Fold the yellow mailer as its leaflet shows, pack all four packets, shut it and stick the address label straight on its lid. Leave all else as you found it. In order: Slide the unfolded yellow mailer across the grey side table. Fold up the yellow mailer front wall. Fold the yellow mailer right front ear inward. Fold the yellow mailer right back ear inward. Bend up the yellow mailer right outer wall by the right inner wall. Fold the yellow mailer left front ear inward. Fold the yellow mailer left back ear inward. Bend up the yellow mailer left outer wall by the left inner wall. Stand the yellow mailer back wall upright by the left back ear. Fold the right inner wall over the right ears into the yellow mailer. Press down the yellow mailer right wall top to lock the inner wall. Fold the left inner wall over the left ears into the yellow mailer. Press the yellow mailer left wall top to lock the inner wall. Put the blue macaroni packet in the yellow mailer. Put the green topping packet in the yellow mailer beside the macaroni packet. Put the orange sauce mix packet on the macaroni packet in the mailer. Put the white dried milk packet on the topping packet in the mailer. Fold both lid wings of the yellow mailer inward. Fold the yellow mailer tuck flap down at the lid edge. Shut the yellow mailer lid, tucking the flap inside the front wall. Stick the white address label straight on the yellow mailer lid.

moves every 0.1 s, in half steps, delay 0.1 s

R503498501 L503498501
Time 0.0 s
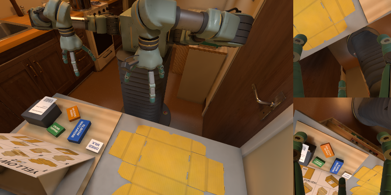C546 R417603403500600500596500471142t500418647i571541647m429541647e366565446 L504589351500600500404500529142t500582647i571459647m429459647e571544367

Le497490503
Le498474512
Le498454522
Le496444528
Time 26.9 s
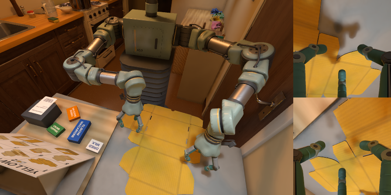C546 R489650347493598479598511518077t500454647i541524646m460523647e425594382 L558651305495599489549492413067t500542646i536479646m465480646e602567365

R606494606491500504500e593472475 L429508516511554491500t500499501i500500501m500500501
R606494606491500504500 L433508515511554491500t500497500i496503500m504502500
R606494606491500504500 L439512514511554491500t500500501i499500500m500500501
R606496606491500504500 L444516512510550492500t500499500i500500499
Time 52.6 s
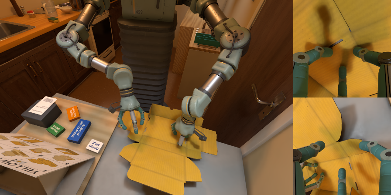C546 R490644336520582447475557578077t500453646i540523647m460523647e419575400 L548663335499600499468499405046t500533644i526485644m474486644e584559377

R498590490
R513568488
R527540487
R540514488
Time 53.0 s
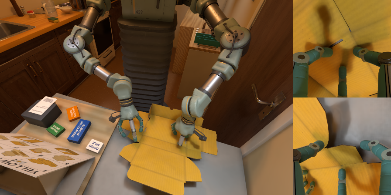C546 R489657334520582447475557578080t500452646i542524647m458524647e424581402 L548663335499600499468499405046t500533644i526485644m474486644e584559377

R545502488i499500500m501500500
R537488500506506500500
R530474509514510498500t500503500i497498500m498498501
R523460519521516498500t500504500i495497500m505496500
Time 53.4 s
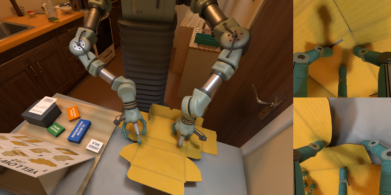C546 R494659333520582447475557578079t500452646i542524647m461524646e430582401 L548663336500600499468499405046t500533644i526485644m474486644e584560377

R521452524526520496500t500509499i488493498m513492498
R527454524529522497500t500516497i478488495m521487494
R532458519531524496500t500516496i478488494m520488493
R539464512529524497500t500509498i486493496m511493496
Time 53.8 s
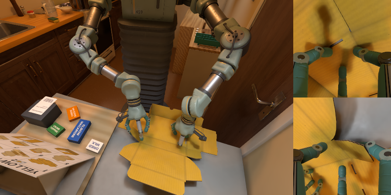C546 R497654335518587454482549585064t500459646i536520646m469519646e432578398 L548663335500600499468499405046t500533644i526485644m474486644e584559377

R543470504527524498500t500495503i505503503m493504505
R550476497523524497500t500494504i510507505m486508506
R550484490517524495500t500497503i509506505m490506505
R550492484510524492500i504504502
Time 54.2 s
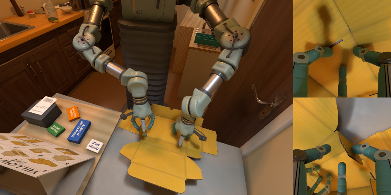C546 R503649337514593466495535594048t500465646i529516646m475514645e439574394 L548663335499600499468499405046t500533644i526485644m474486644e584559377

R548500480503524490500t500501500i500502501
R545508477499522487500i498501500
R543516474498516484500i497500500
R535522470499510481500i496500499
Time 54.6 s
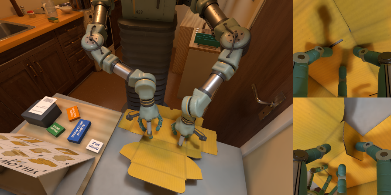C546 R510648335514594469506531595055t500466647i534519648m471517647e448574393 L548663335499600499468499405046t500533644i526485644m474486644e584559377

R527526472501504480500i495499499
R521526472501500482500i495498499
R514526475501498487500i495498499
R508518484501498491500
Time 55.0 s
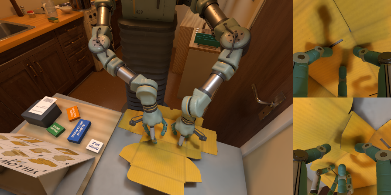C546 R516652330521592468515529594053t500466647i531519647m471517647e454577395 L548663335499600499468499405046t500533644i526485644m474486644e584559377

R503512492i497498499
hold
Ri500499500
Ri501499500
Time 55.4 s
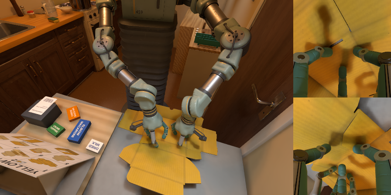C546 R517655328525592469515528595050t500466647i527517646m471517647e457578396 L548663335499600499468499405046t500533644i526485644m474486644e584559377

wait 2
Ri502499500
hold
R498496501i502500500
Ri502500500
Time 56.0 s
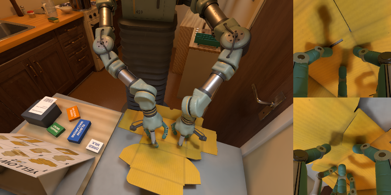C546 R517655328525592469515528595051t500466647i528516646m471517647e457578396 L548663335499600499468499405046t500533644i526485644m474486644e584559377

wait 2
Ri502500501
hold
Ri502501501
Ri501501500
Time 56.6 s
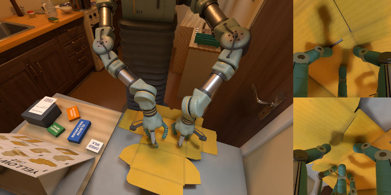C546 R517654328525592468515528595052t500466647i530516647m471517647e457578396 L548663335499600499468499405046t500533644i526485644m474486644e584559377

R493484509500500504500
R486456523498502512500
R473424535497500519500t500499500i502501500m499501500
R461400542498494522500e430440470
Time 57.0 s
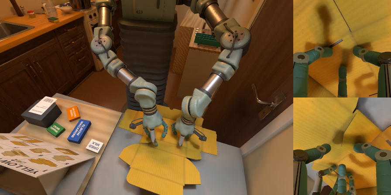C546 R517653329524592468515529595052t500466647i530517647m471517647e456577395 L548663335499600499468499405046t500533644i526485644m474486644e584559377

R452396546500492522500t500498500i502501500m498501500
R447406550503494518500i501501500
R448432554502506510500t500498500m497501500
R451464561499522503500
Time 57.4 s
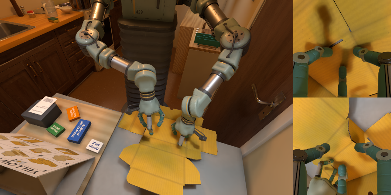C546 R509637336514594468509531595056t500464647i532518647m469518647e444569391 L548663335499600499468499405046t500533644i526485644m474486644e584559377

R456492566497538497500t500498500i501501500m498501500
R458510567495548493500
R461518568494552492500t500497500i502501500m498501500
R463520567494554490500t500498500
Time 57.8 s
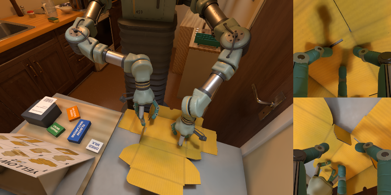C546 R502635345509593464526533591060t500462647i533519647m467519647e434567392 L548663335499600499468499405046t500533644i526485644m474486644e584559377

R463520569494554490500t500498500i502501500m498502500
R461520568494554490500i502501500
R463520567494554490500t500498500i502501500m498501500
R463520567494554490500i502501500
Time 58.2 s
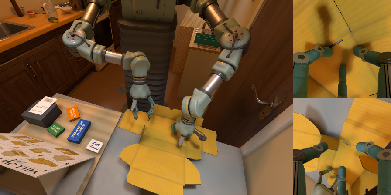C546 R497638353504592460548534581064t500460647i535520647m465520647e428571395 L548663335499600499468499405046t500533644i526485644m474486644e584559377

R463520567494554490500t500497500i502501500m498501500
R463520567492554490500i502501500
R463520567492554490500t500498500i502501500m498502500
R464522565492554490500i502501500
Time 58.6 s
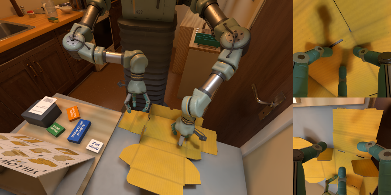C546 R491641363497590457570533563069t500457647i537521647m464521647e425577399 L548663335499600499468499405046t500533644i526485644m474486644e584559377

R468528559494550492500t500498500i502501500m498501500
R473538550494544492500
R479550539495534493500
R485566528
